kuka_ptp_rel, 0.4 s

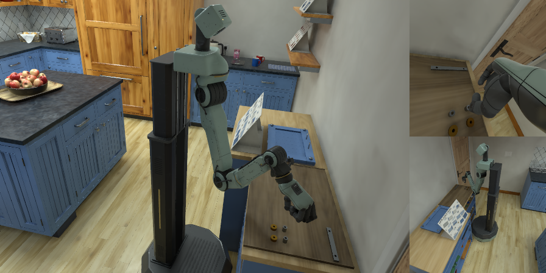R joints 31 16 127 2 -103 4, 541 -239 135, 8 3 -100, 85 -53 5, 14, tips 22 33 129, 23 80 131, 8 52 89, -13 48 79. Torso joints 634. Base. Camera 421 -1134 912, -26 84 -48, 94 33 6

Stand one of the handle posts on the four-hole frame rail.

PTP_REL {A1 -1.55, A2 -8.99, A3 4.44, A4 -1.16, A5 4.91, A6 0.91}
GRIP(14.3)
